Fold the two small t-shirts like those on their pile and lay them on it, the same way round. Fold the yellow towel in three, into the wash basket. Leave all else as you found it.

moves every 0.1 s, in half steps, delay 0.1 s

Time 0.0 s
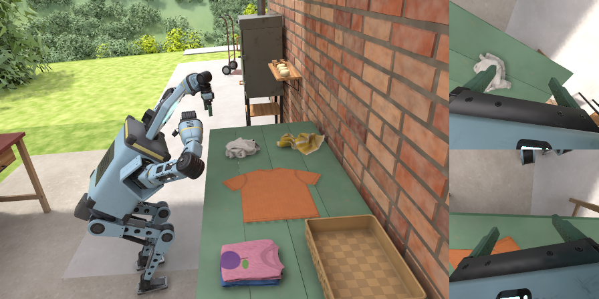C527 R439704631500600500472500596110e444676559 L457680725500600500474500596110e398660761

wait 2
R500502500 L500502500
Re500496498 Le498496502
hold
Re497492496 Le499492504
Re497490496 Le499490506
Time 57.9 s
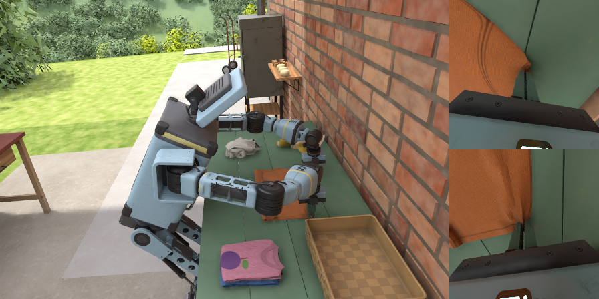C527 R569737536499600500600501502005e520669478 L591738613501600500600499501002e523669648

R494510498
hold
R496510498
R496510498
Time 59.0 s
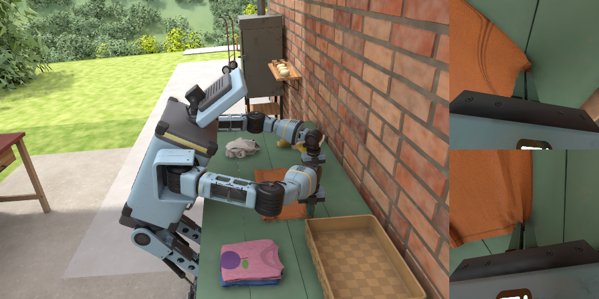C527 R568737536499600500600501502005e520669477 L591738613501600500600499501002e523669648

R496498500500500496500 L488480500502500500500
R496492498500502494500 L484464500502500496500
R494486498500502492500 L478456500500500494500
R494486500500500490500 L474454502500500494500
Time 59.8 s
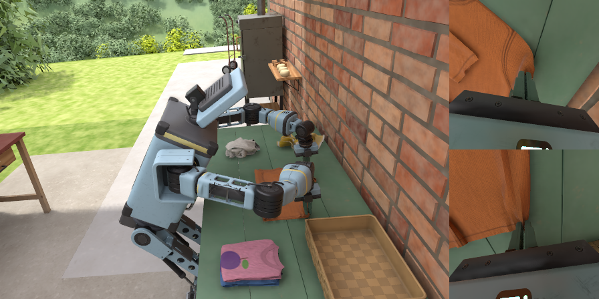C527 R566733535510600500600490501005e518666472 L582723613507600501600493501002e520661661

R490490500500500492500 L460468498500500494500
R490490500498500492500 L458472500500500494500
R492492500500500492500 L456476500500500494500
R490494500500500492500 L454480500500500494500
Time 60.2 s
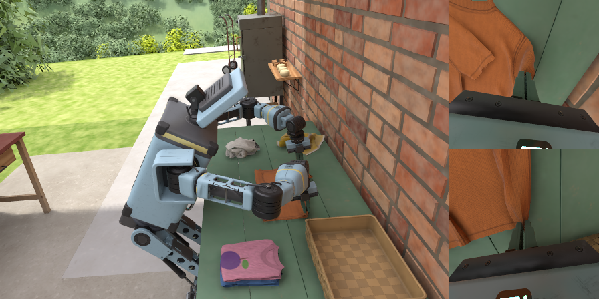C527 R564730535517599500599483501005e517665470 L573716612512599501599488501002e516656670

R490494500500500490500 L452482500500500494500
R490494500500500490500 L450486500500500494500
R490496500500500492500 L450494500500500496500e482488528
R490500500500500492500 L450500500500500496500
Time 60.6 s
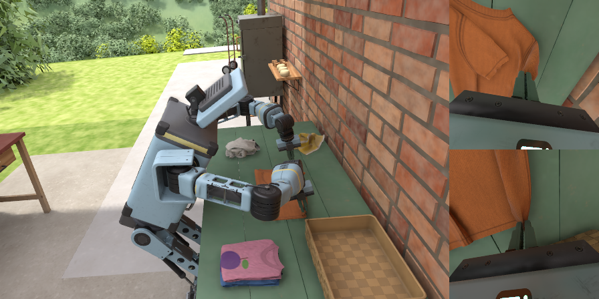C527 R562729535523597500597477501005e516665467 L562713612517599501599483501002e512654677

R488502500500500490500 L450506500500500494500
R488502500500500490500 L448510498500500494500
R490500500500500490500 L450510500500500494500
R490504500500500492500 L452514500500500494500
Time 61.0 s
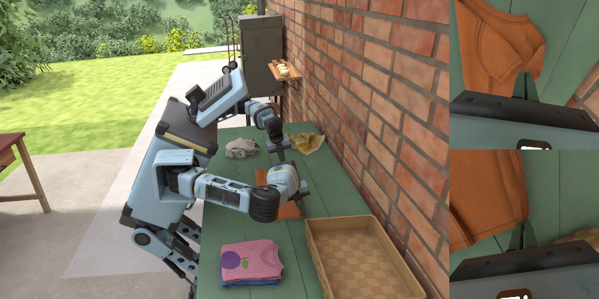C527 R560729535530595500595470501005e515665465 L551714612521598501598479501002e509653682

R490506500500500492500 L454522500500500494500
R490508500500500490500 L456530500500500494500
R490508500500500490500 L460534500500500494500
R492510500500500490500 L464536500500500494500
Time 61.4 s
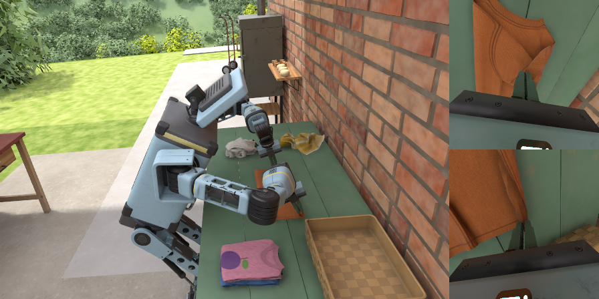C527 R558730535537593500593463501005e514666463 L541719612526597500597474501002e506656686

R494510498500500490500 L466538500500500494500e496514504
R494512498500500490500 L470540500500502494500
R496512500500500492500 L474542500500502494500
R496512502500500494500 L480538500500500494500
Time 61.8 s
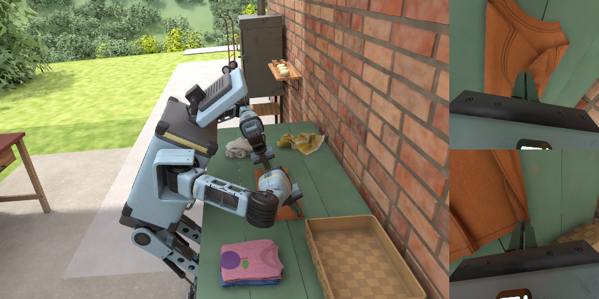C527 R556733535544590500590456501005e512668462 L534727612531595500595469501002e505660687

R498508500500500494500 L488528500
R498504500 L494514500500500498500
hold
hold
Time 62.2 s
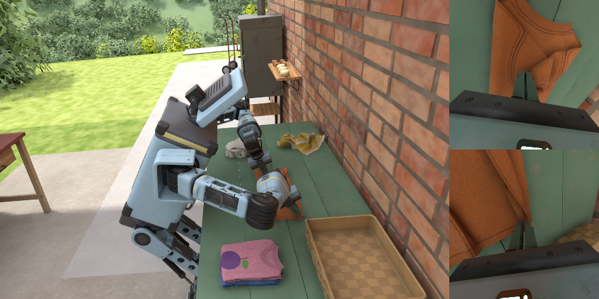C527 R556734535547588500588453501005e512669462 L532732612533594500594467501002e505664687

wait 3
R498498498 L498498500502500502500
R494496498 L494496502502500504500
R492494498 L490494502500500506500
R490494496 L486494502500498510500
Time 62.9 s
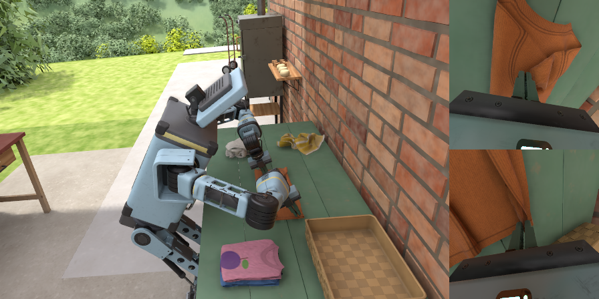C527 R555734535546589500589454501005e512669461 L531732612532595501595468501002e505663687

R490496496 L484496502500498510500
R490498498 L486500500500500508500
R492502500 L486504502500500508500
R492504500e500496498 L484506502500500508500
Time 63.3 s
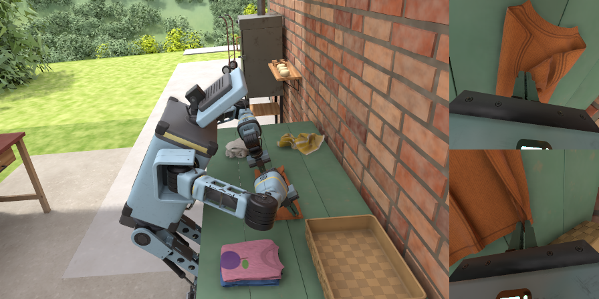C527 R553733534547589500589453501005e511669460 L528731613526597501597474501002e504663687

R492506498 L488506502
L490504502500500504500
R498502500
hold
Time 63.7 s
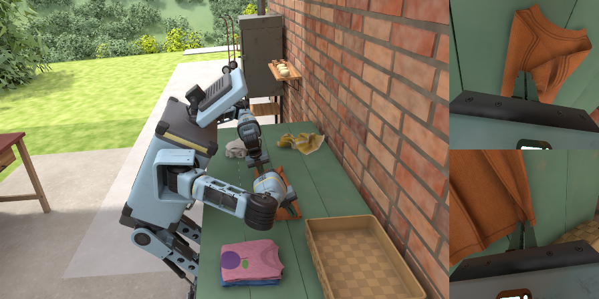C527 R552733534547589500589453501005e511668460 L525732613521598501598479501002e504663688

hold
hold
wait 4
R500500500500500500515 L500500500500500500518
hold
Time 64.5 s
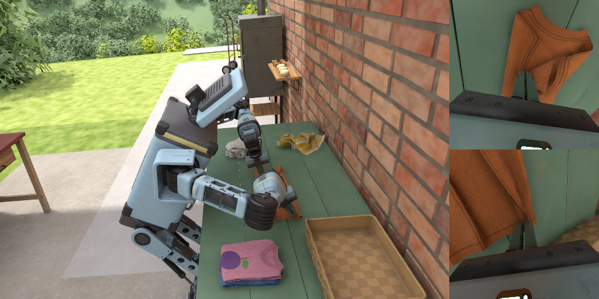C527 R552733534546589500589454501006e511668460 L525732613521598501598479501002e504663688

hold
hold
R500500500500500500515 L500500500500500500515
R500498500 L500498500
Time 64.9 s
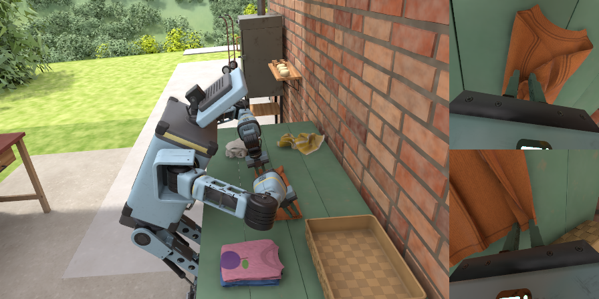C527 R552733534546589500589454501020e511668460 L525732613521598501598479501020e504663688

R498498500500500504500 L500498500500500502500
R498502500500500508500 L500502500500500504500
R500502500500500516500 L500506498498500510500
R498502500500500524500 L498506498498500514500
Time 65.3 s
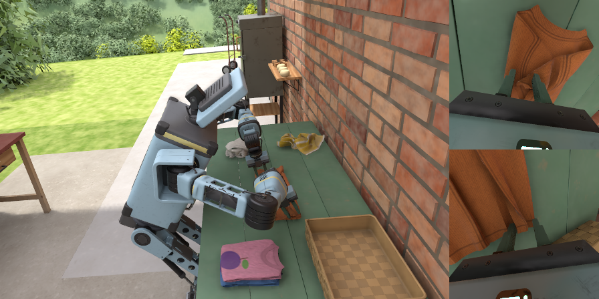C527 R551733534544590500590456501035e511668460 L525732613520598501598480502035e504663688

R494500500500500528505 L498504500500500516505
R492500500500500530500 L496504500500502518500e504494498
R480500500500500530500 L488504500498502516500
R462502500500500530500 L472504500498500510500
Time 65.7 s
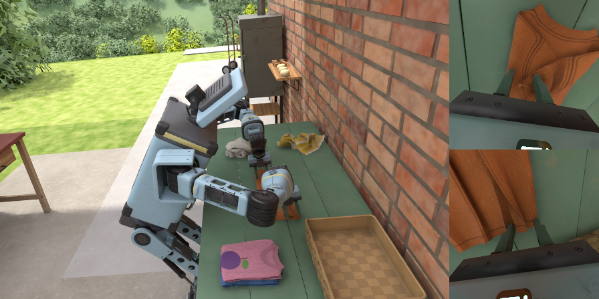C527 R550733534525597500597475501040e513667462 L525733613508600500600492501040e505663687

R450502502500498528500 L462504502500498508500
R446504500500498526500 L458502504500498506500
R452498496500494520500e496492492 L464496510500492504500
R464488490500486510500 L472486516500486502500
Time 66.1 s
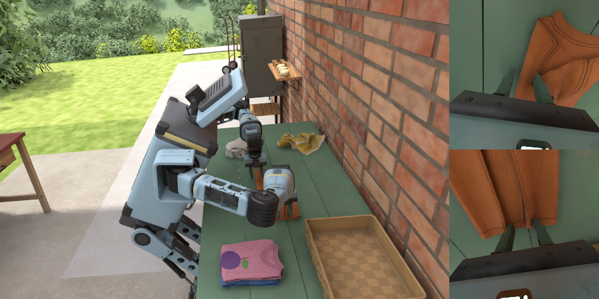C527 R539734534503600500600497503040e513667462 L516734613501600499600499502040e503664688

R476474484500482502500 L478474526500482502500
R480464476500480500500 L480464536500480500500
R482456470500480500500 L482456546500480500500
R484452464498480502500 L484452552500480500500
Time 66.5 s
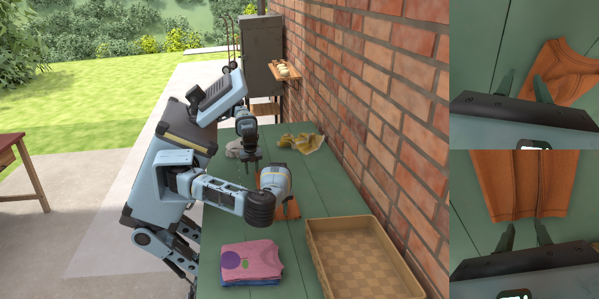C527 R534728530501600500599499516040e510663458 L512727620500600500599500516040e498662694

R486452462498480500500 L486452556500480500500e440470546
R486452460500480500500 L488454558500480502500
R486458458500480502500 L492460556500478502500
R488464458500478502500 L496468554500478500500
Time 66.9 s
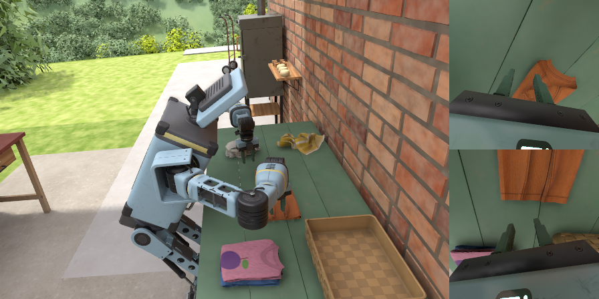C527 R531717521501600500595499531040e504658450 L509717632500600499595500531040e485656704

R488470458500474500500 L502474552500476500500
R486474456500472500500 L504480552500474502500
R488474454498472500500 L506480554502472500500
R490476450498472500500 L508482556502470500500
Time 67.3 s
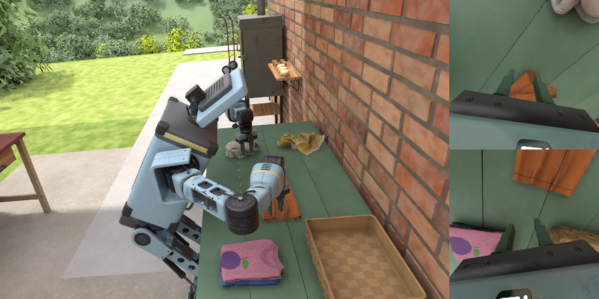C527 R528711512501600500587499549040e496656443 L509712644500600499588500548040e472656710

R488478448500472502500 L512484558500470500500
R490480446500472502500 L514486558500472500500
R492484450500476500500e456492474 L514488554500476500500
R494488460498482500500 L512492542500482500500
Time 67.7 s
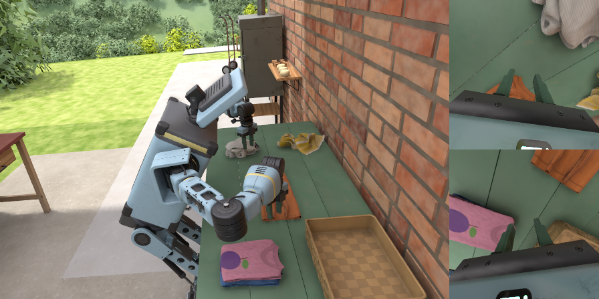C527 R526706501500600500575500566040e487655436 L512708656500600500575500566040e461656714

R496492474498488500500 L508496526500488500500
hold
L502500502
hold
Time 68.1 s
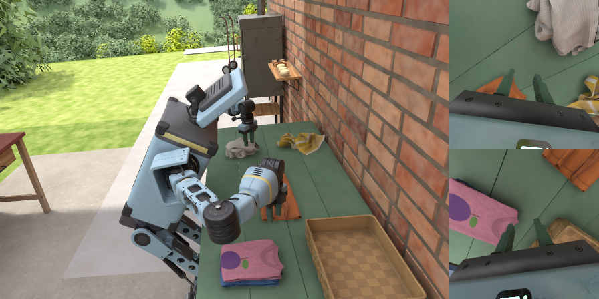C527 R525705496500600500570500572040e481654433 L513707661500600499570500572040e457657715

hold
L510502490500504500497
L520502478500510500495
L530502464502516500500
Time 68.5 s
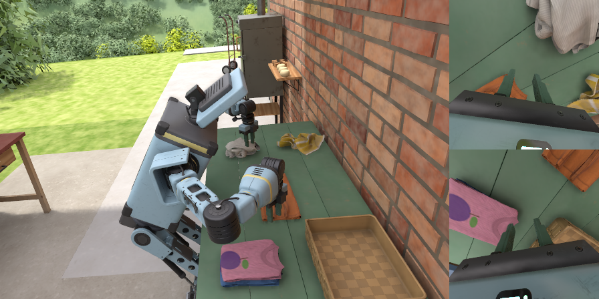C527 R525705496500600499570500571040e481654433 L515708659500600499571500570035e459657715

L538504454502518500496e568486480
L540508452500520500500e566486476
L540510452500522500496
L538512454500522500500
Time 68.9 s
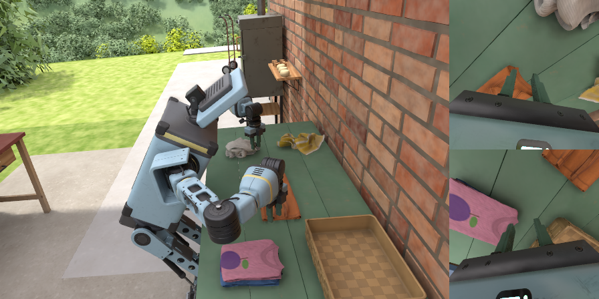C527 R525705496500600499570500571040e481654433 L523709650500600500581500559027e472654711

L536512454500522500496
L534514454500522500500
L534518456500520500497
L534518456500520500500
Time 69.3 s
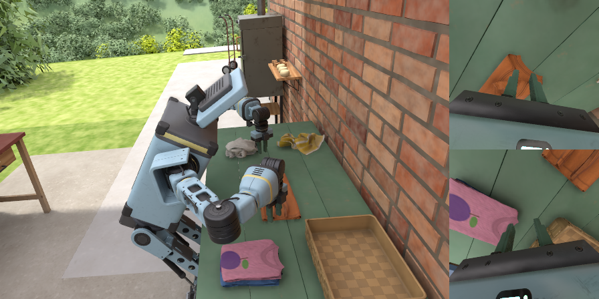C527 R525705496500600499570500571040e481654433 L530712640499600500589500545020e485654704

L532520456500522500496
L528520456500522498500
L528520456500520498496e538500468
L528522458500520500500
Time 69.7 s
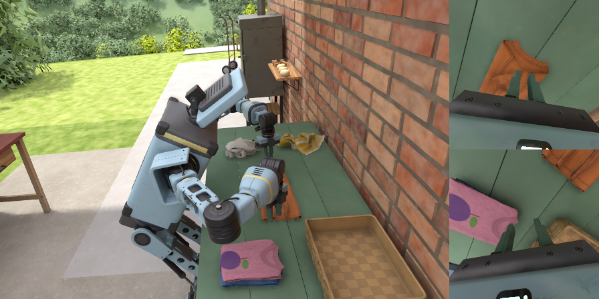C527 R525705496500600499570500571040e481654433 L537716631500600501595500530012e495656697

L526522458500522500500
L524528458500520500500
L526528458500516500500
L524534458500514500500
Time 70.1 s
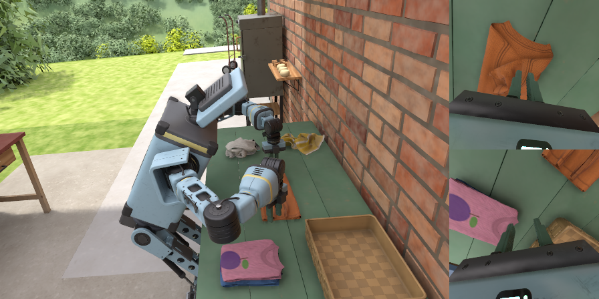C527 R525705496500600499570500571040e481654433 L543722621500600501599500516012e503657689

L522538458500516500500
L518542460500516500500
L512542464500514498500e520514470
L490536474500508498500
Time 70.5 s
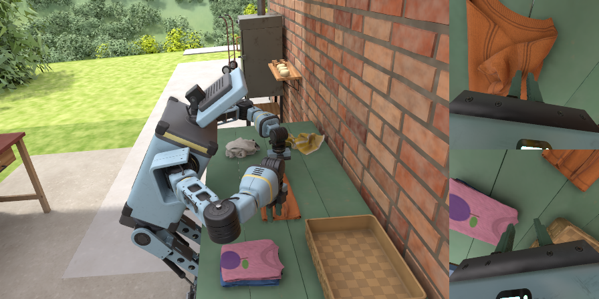C527 R525705496500600499570500571040e481654433 L547730612499600501600501504012e510661680

L470526480
L452514486
L444506488
L438502490
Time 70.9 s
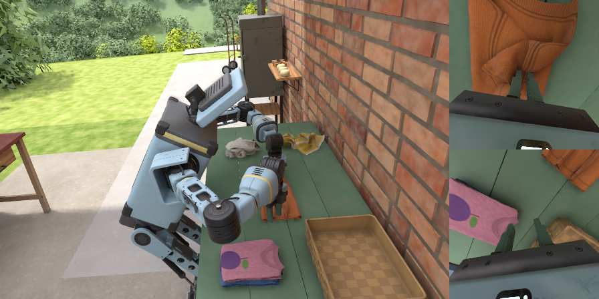C527 R525705496500600499570500571040e481654433 L540735608500600501600500502012e512664678

L436500490
L434500490e496496508
L436500490500502500503
L456496488500508500500
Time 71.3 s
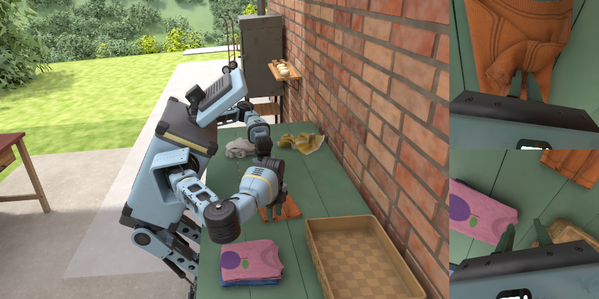C527 R525705496500600500570500571040e481654433 L526735606500600501600500502013e510664680

L476494484500514502506
L492482478500522502500
L500468472500528502506
L508454464500530500500
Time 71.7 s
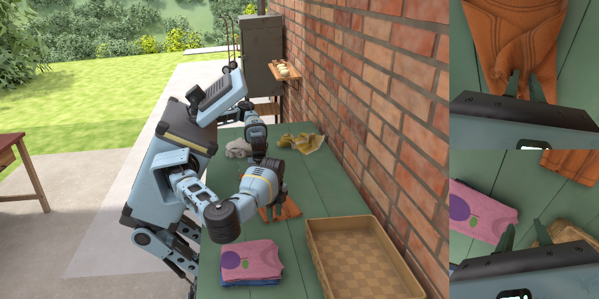C527 R525705496500600499570500571040e481654433 L521732602500600501599500489026e511663678

L512446460500530500503
L514452466500524500500
L512462474500518502500
L506480486
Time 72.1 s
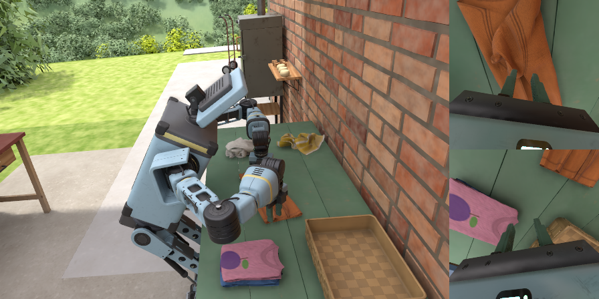C527 R525705496500600499570500571040e481654433 L524722595500600501595500470030e515658671

L502494496500502500500
hold
hold
B500498500
B501491500
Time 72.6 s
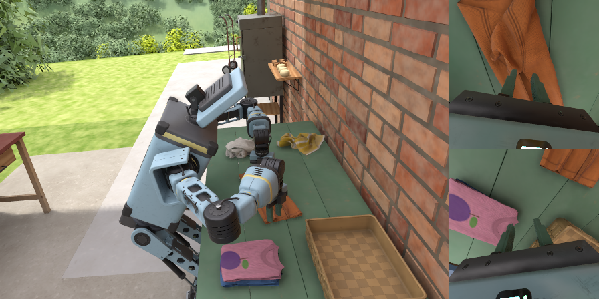C527 R525705496500600499570500571040e481654433 L524720593500600501594500467030e516657670

B503483501
B504476501
B504473501
B503475501
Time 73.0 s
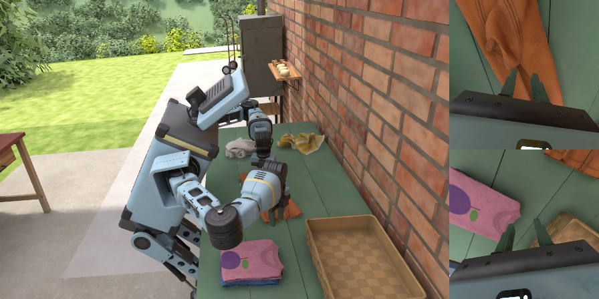C527 R527705490500600499570500572040e483654427 L525720587500600501595500468030e517657664

B502482501
B501491500
hold
hold
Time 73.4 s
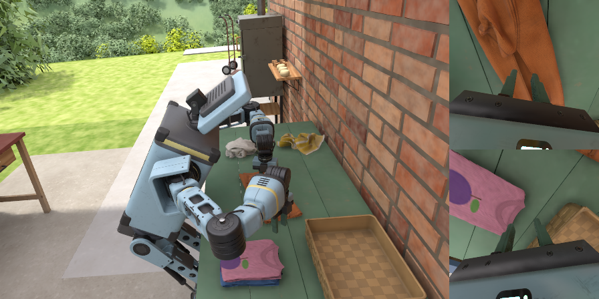C527 R528705481500600500570500572040e484654419 L526720579500600501595501468030e518657655

hold
hold
hold
hold
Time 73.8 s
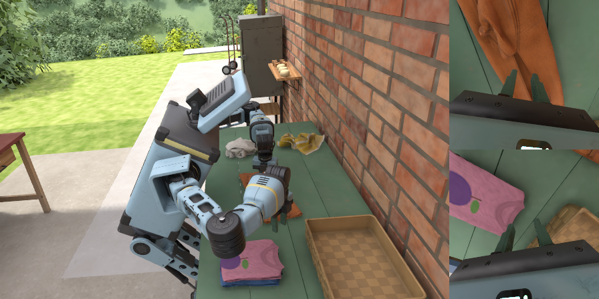C527 R528705482500600500570500572040e484654419 L526720580500600501595500468030e518657656

hold
R496502506500494498500 L508498490500506500500
R492504512500488498500 L518494478500512502503
R490506522498482496500 L530492464500520502500
R490510530498476494500 L536490456498526502500
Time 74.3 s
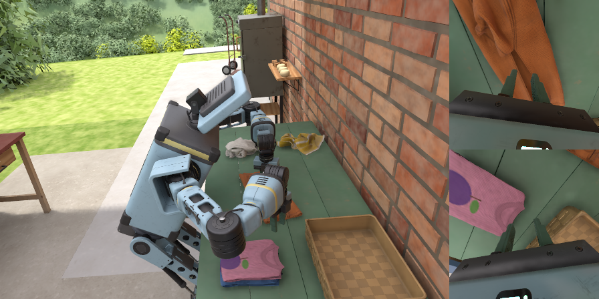C527 R527705483501600499568500574040e484654419 L528720578500600501594501465030e519657653

R488512534498472494500 L538492454498528504500
R488514536498472494500 L536494456498528504500
R488516538498474494500 L536494458498528502500
R490516540500474494500 L534496458498528502503
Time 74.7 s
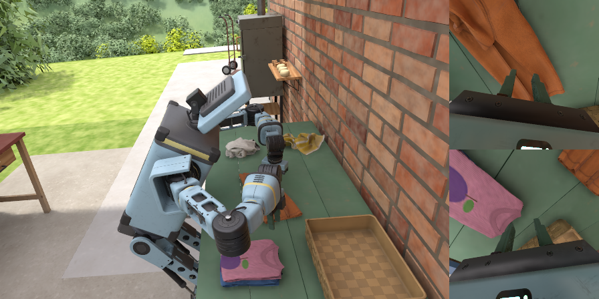C527 R524708490506600498551498586040e488655421 L536718568497600500584503445033e523657644

R492518540500474494500 L532498460500528502500
R492520542498474494497 L528498462500530502500
R494520544498474494497e536500526 L528498464498530504500e508498454
R498520544498474494500 L526500466498528504500
